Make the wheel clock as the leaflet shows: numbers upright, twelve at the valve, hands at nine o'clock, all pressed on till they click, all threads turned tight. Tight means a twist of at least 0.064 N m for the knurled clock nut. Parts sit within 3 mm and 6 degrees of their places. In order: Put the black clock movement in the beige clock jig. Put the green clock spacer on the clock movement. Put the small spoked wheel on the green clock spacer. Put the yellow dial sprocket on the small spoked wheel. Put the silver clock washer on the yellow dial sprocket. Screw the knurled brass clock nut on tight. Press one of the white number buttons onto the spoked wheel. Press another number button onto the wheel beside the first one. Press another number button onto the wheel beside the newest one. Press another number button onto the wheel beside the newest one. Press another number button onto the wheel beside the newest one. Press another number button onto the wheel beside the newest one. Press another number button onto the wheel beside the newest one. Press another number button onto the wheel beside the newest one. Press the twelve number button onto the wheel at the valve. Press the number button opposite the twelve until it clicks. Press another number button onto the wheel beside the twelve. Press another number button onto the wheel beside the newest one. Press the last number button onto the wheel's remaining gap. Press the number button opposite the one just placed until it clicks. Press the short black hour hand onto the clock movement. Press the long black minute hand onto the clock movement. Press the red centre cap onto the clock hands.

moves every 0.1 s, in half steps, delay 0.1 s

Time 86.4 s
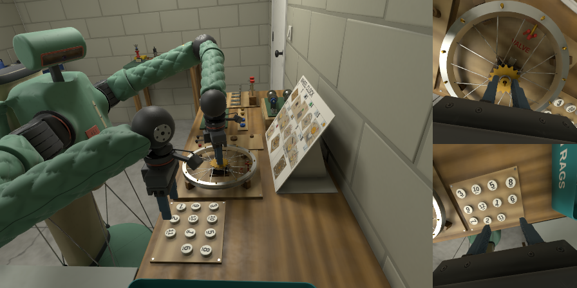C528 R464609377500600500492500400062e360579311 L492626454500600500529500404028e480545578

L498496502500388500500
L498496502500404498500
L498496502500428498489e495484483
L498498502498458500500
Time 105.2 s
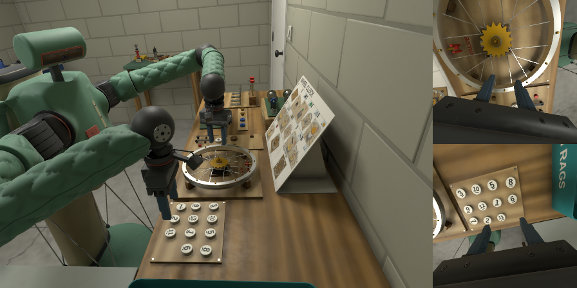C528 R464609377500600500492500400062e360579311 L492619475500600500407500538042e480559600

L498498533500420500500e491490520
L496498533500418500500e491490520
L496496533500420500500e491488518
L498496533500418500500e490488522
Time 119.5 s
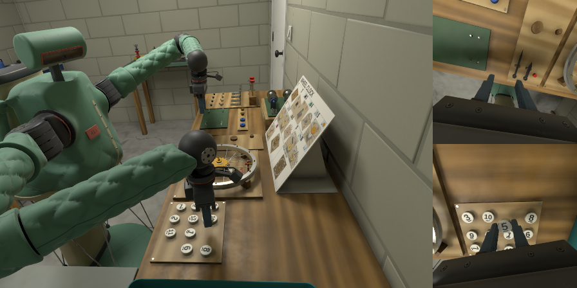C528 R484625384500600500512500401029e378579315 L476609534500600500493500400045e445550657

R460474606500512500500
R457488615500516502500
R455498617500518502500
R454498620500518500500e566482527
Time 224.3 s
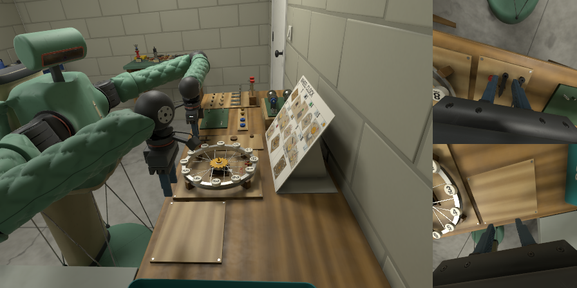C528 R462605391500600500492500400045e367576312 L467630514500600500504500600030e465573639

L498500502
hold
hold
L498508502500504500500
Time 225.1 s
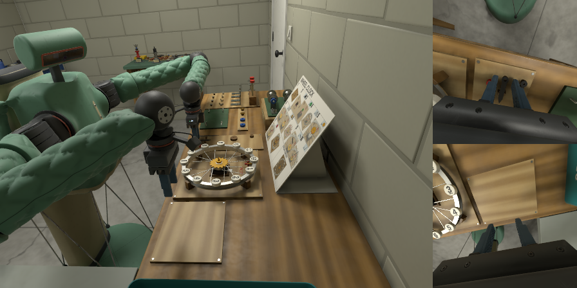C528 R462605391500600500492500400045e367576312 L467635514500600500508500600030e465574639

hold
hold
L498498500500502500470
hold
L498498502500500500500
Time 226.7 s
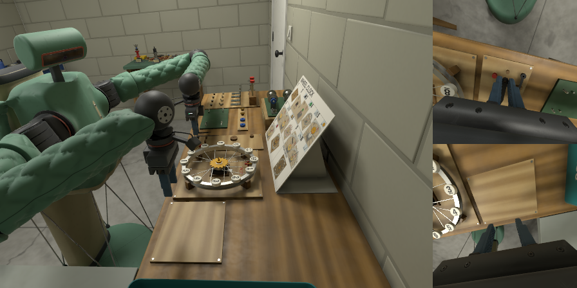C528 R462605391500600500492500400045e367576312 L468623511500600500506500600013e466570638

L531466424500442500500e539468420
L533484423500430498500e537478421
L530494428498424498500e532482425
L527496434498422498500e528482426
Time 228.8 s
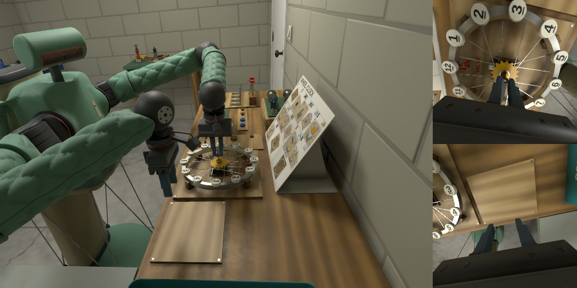C528 R462605391500600500492500400045e367576312 L492620454500600501401500512013e483555580

hold
hold
L498496502
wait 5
L498500502
L498506500498500498500
L498512500
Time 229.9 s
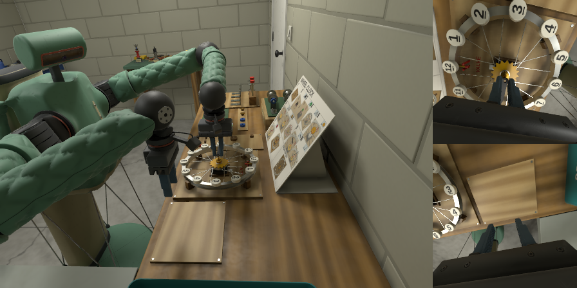C528 R462605391500600500492500400045e367576312 L492620454500600500401500512013e483555580

L498516500
L498514500
L498510502
hold
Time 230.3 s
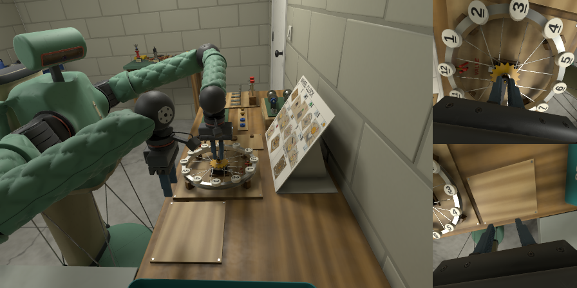C528 R462605391500600500492500400045e367576312 L492624454500600500401500512013e483557580

hold
L498500500
hold
hold
hold
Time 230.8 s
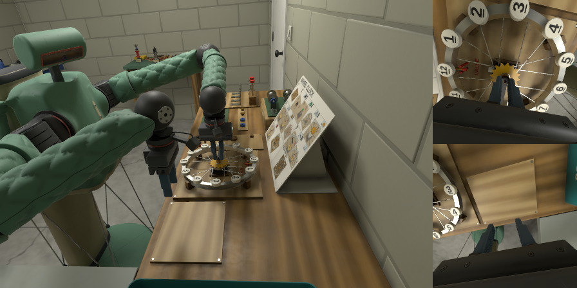C528 R462605391500600500492500400045e368576312 L492624454500600500401500512013e483557580

L500500502
hold
L499500504
L497500505
hold
L494500503
hold
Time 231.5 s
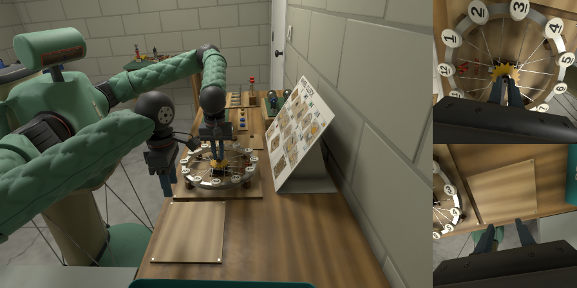C528 R462605391500600500492500400045e368576312 L492624454500600500401501512013e483557580

L496498499
hold
L498496500
hold
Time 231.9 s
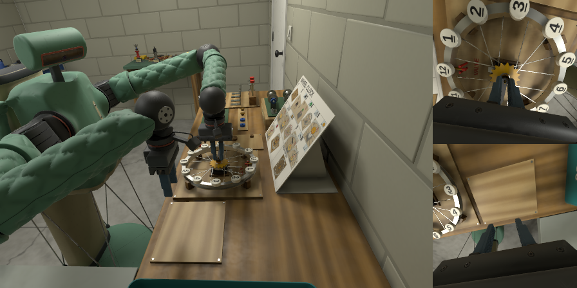C528 R462605391500600500492500400045e367576312 L492624454501600500401501512013e483557580

hold
L498502502
L498508502
L498510502
L498510500
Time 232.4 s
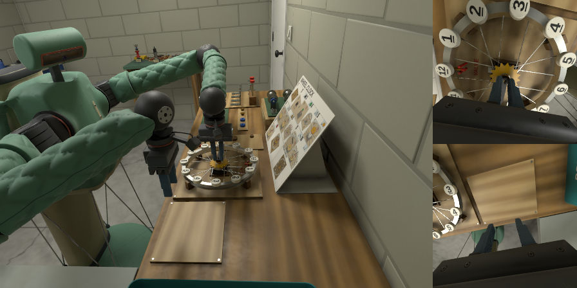C528 R462605391500600500492500400045e367576312 L492625454500600500401500512013e483558580

L498510500
hold
L498504502e501504494
L499498504
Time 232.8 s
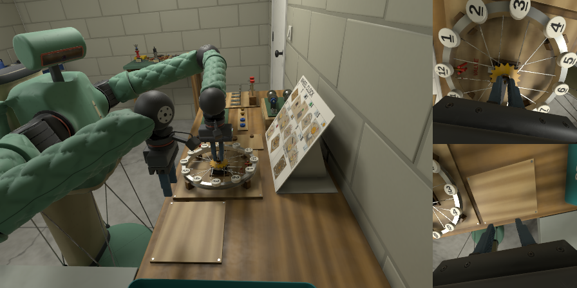C528 R462605391500600500492500400045e368576312 L492625454501600500401501512013e484558580

L499496504
hold
hold
L499496504500500500517
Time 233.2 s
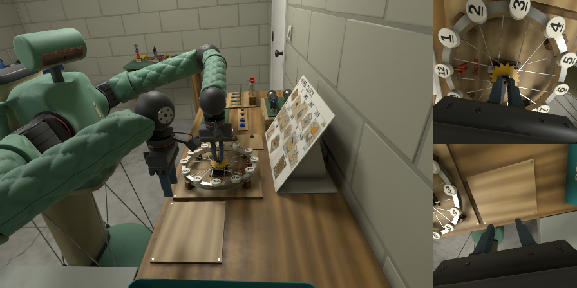C528 R462605391500600500492500400045e368576312 L492625454500600499401500512013e483557580

hold
L498496502
hold
hold
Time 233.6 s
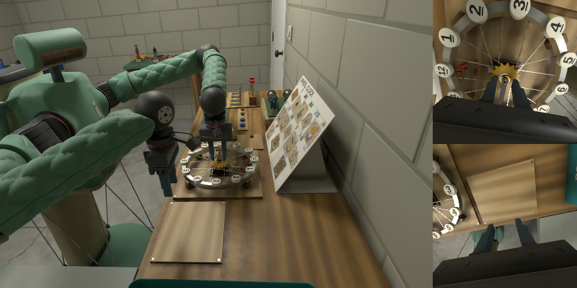C528 R462605391500600500492500400045e368576312 L492625454500600500401500512030e483557581

hold
L497490505
L497478507
L492470522500496500500
L482468546500490500500
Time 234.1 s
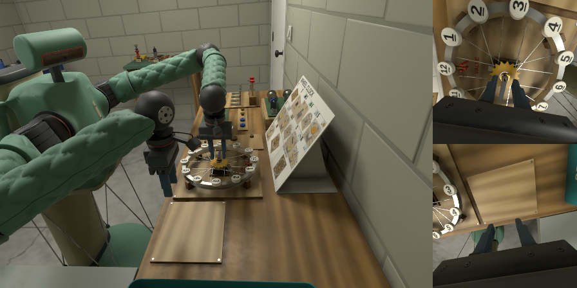C528 R462605391500600500492500400045e368576312 L492622455500600500401500512030e483556581

L472474574500474500500e486486561
L466486595500450500500e478478581
L463494602500432500500
L464496598500424500500
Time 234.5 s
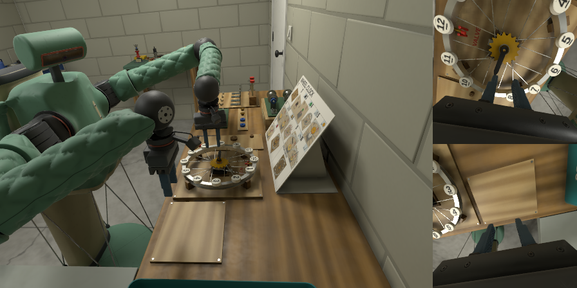C528 R462605391500600500492500400045e368576312 L486619471500600500401500486030e479552595

L467498589500422500500e472488572
L468498585500420500500e468482573
L470498582500422502500e467484567
L468498587500420502500e464488571
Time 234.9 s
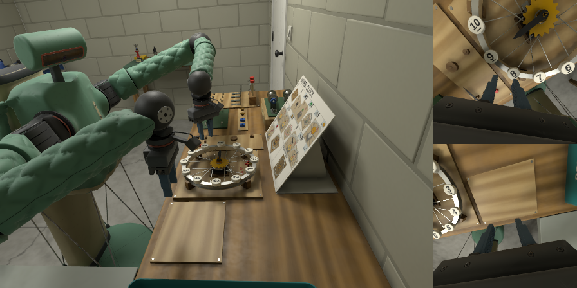C528 R462605391500600500492500400045e367576312 L480619489501600500423501436030e472547612

L467498591500420500500e458492576
L466496595500422500500e453492579
L464504598500430502500e450500584
L462514598500442502500
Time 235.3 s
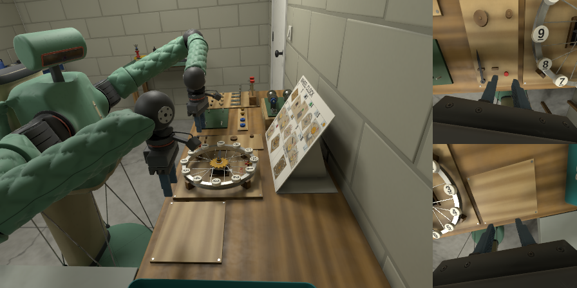C528 R462605391500600500492500400045e367576312 L473619509501600500471500404030e462544630

L468532583500462500500
L478546559500482500500
L489548532
L494538513
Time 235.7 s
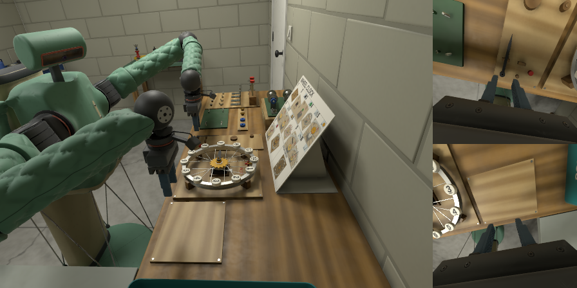C528 R462605391500600500492500400045e367576312 L468626523500600500493500400030e453548646

L497522505e507508495
L498508502e505502495
L498502502
hold
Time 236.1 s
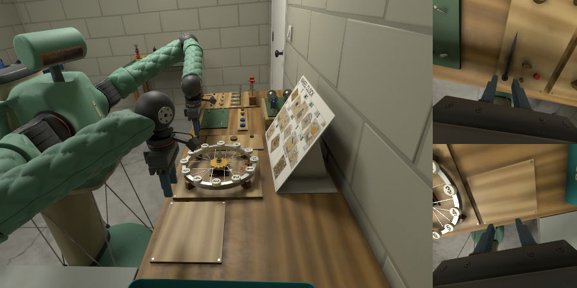C528 R462605391500600500492500400045e367576312 L468631524500600500493500400030e453551647

L498498502
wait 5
L498498500
hold
hold
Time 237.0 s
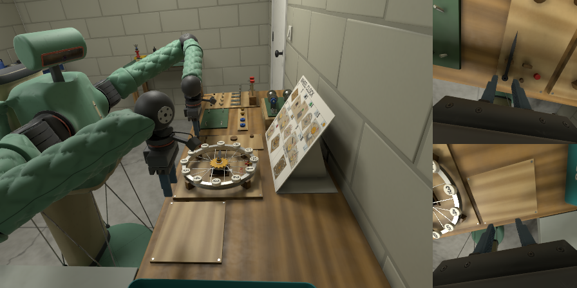C528 R462605391500600500492500400045e367576312 L468631524500600500493500400030e453551647

L498498502
L498500502
L498508502
L496516501500502500500
L496518501
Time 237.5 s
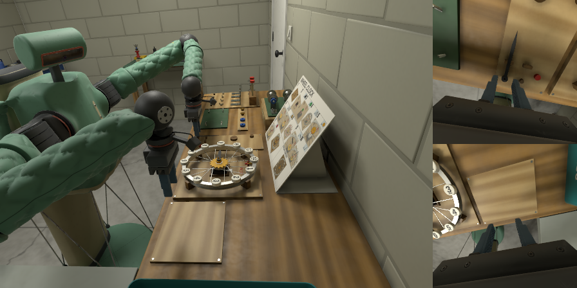C528 R462605391500600500492500400045e367576312 L468632524500600500493500400030e454551647

L496516501
hold
L498502502
hold
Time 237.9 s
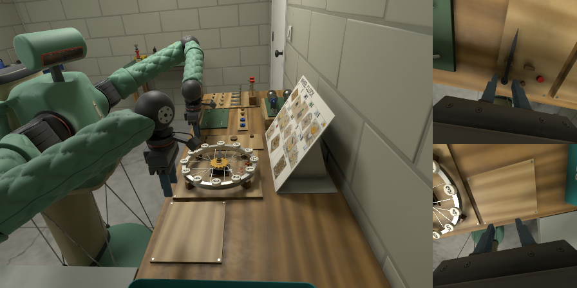C528 R462605391500600500492500400045e367576312 L467636524500600500492500400030e455553646

L498498502500500500470
hold
hold
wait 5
L498484500
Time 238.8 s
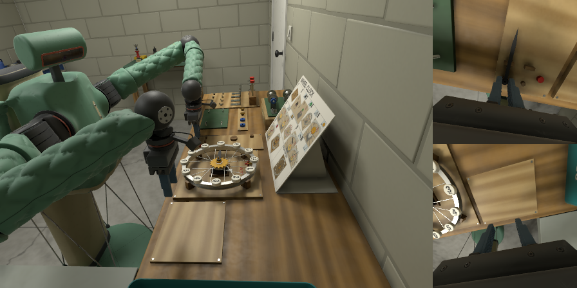C528 R462605391500600500492500400045e367576312 L467635524500600500492500400013e455553646

L498466500
L503440491e497470492
L506424479
L516426453
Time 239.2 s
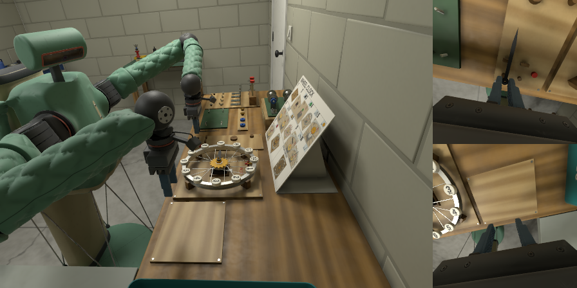C528 R462605391500600500492500400045e367576312 L468627523500600500492500400013e454550646

L525442425
L534470403e558474399
L540488390500502498500e561478384
L541496383
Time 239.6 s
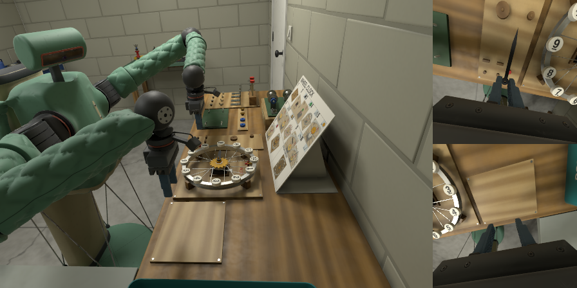C528 R462605391500600500492500400045e367576312 L474618506500600501492501400013e460542632

L539498384498502498500
L539498386498502500500e552506379
L541498383e546504376
L539496386498502498500e538508380
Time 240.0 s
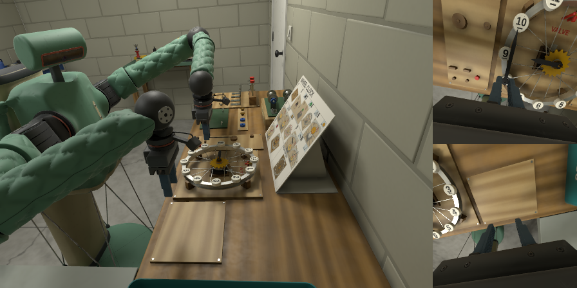C528 R462605391500600500492500400045e367576312 L482618481499600501491501400013e471540608

L538498390e533514385
L534498405e527516396
L526500427e520516415
L516504455
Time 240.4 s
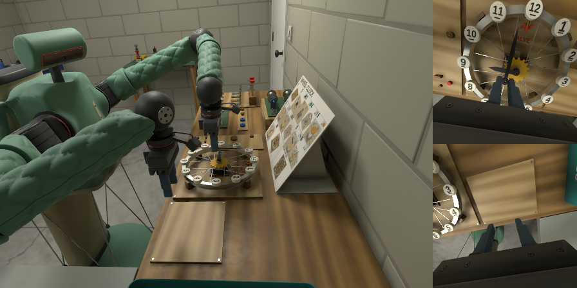C528 R462605391500600500492500400045e368576312 L490618459500600501490501401013e477541585

L508508478
L503508493
L500506500
hold
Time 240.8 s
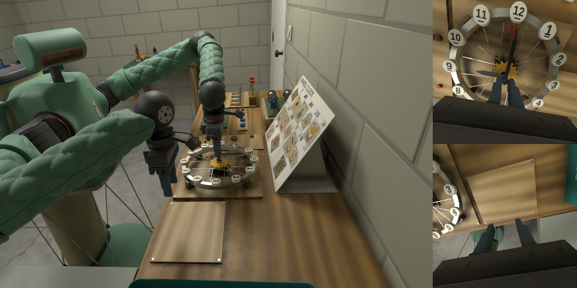C528 R462605391500600500492500400045e368576312 L492619454500600500490500401013e479542578

hold
hold
hold
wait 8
L499502504
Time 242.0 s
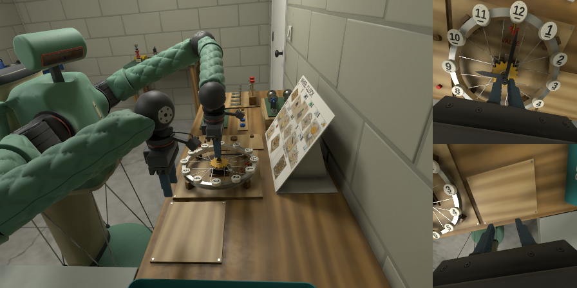C528 R462605391500600500492500400045e368576312 L492620454500600500490500401013e479543578

L499508504
L498512502
L498510502
L496504503
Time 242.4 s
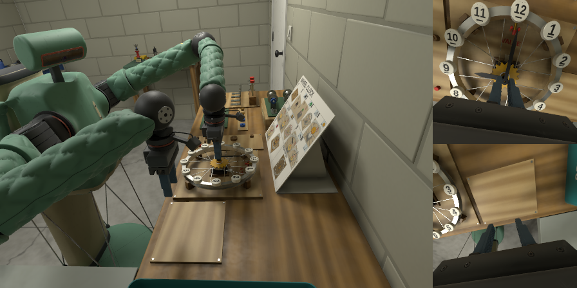C528 R462605391500600500492500400045e368576312 L492622454500600500490500401013e479544578

hold
L498500502
hold
hold
L498500502
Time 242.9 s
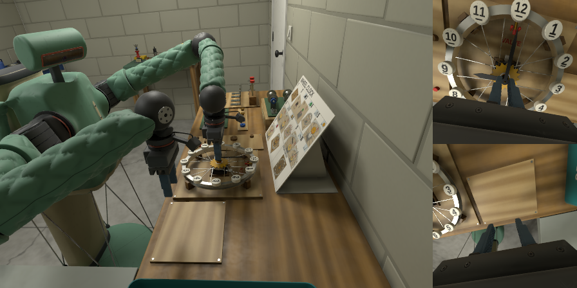C528 R462605391500600500492500400045e368576312 L492623454500600500490500401013e479544578

L498506502
L498510502
L498512502
hold
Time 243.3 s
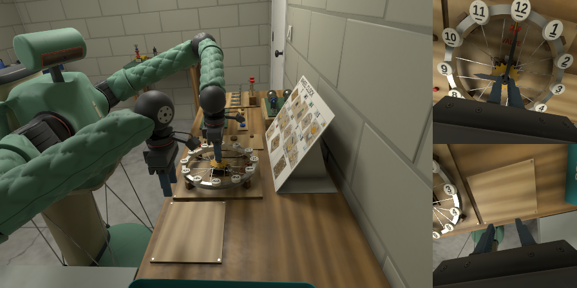C528 R462605391500600500492500400045e368576312 L492623454500600500490500401013e480545578

hold
L498504502
L498498502
L500496502
hold
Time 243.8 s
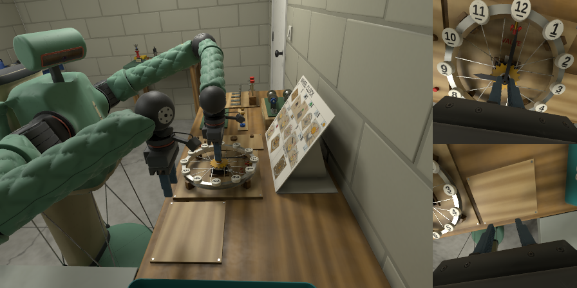C528 R462605391500600500492500400045e368576312 L492623454500600500490500401013e480545578

hold
hold
L496496503500500500517
hold
hold
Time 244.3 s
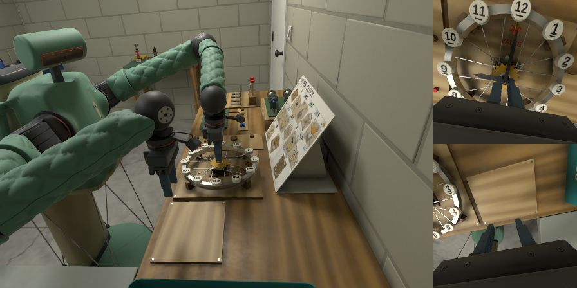C528 R462605391500600500492500400045e368576312 L492623454500600500490500401014e480545578

hold
L499496504
L497486507e499494494
L493474516e496488503
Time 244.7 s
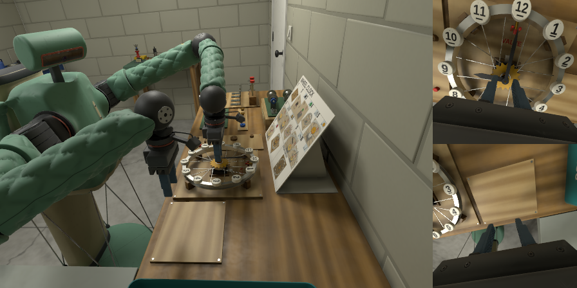C528 R462605391500600500492500400045e368576312 L492623455500600500490500401030e480545578

L479472544
L467480577
L457490603500498500500
L451494616e475498600
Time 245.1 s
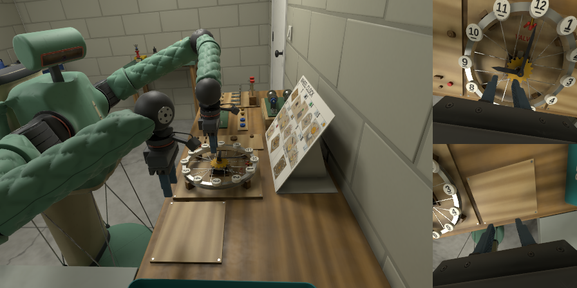C528 R462605391500600500492500400045e368576312 L488619465500600500490500401030e477541587

L449496618500498500500e469498603
L449498618e464502606
L449508614500498502500e463512604
L452520608502498502500
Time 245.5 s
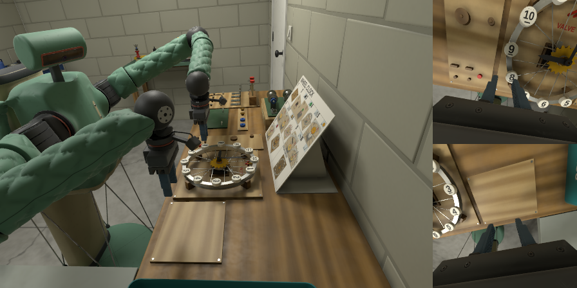C528 R462605391500600500492500400045e367576312 L478619490501600500491500400030e470540611

L464538585
L475554557
L488548526
L493534509500498500500
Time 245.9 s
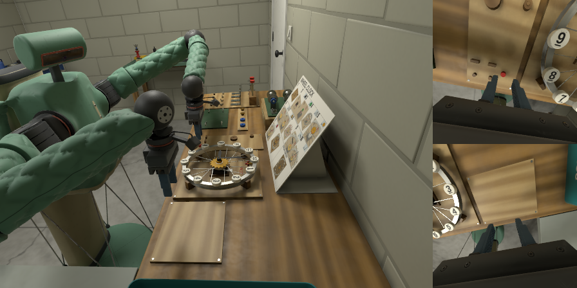C528 R462605391500600500492500400045e367576312 L471628505500600500492500400030e464545627

L496518503
L496508503
hold
hold
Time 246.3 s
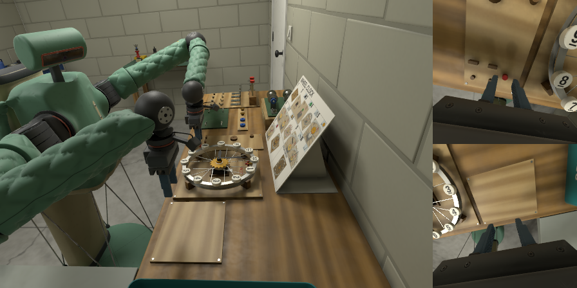C528 R462605391500600500492500400045e367576312 L471632505500600500493500400030e465548628

hold
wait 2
L498510502e507506491
L498522502e508510490
L498524500
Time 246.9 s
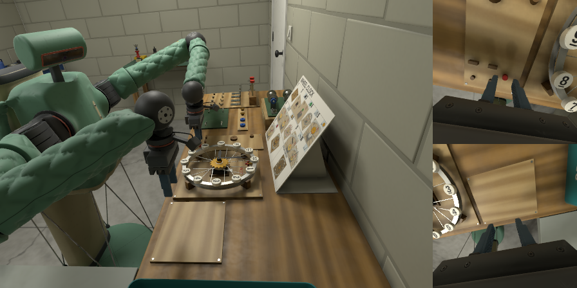C528 R462605391500600500492500400045e367576312 L471632505500600500493500400030e465548628

L498520500
hold
L496502503
hold
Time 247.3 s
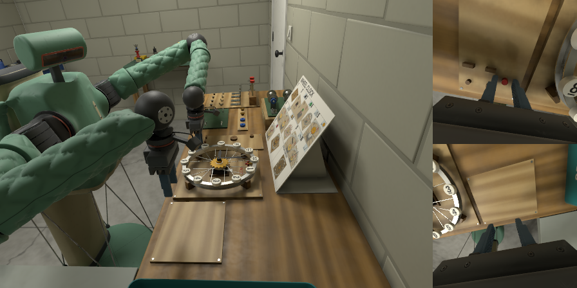C528 R462605391500600500492500400045e367576312 L471637505500600500493500400030e466550627

L498498502500500500469
hold
hold
hold
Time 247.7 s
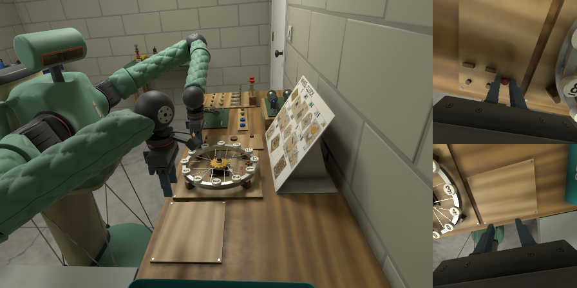C528 R462605391500600500492500400045e367576312 L471637505500600501493501400013e466550627

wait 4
L498486502
L498468500
L499440496
L504420487e494466489
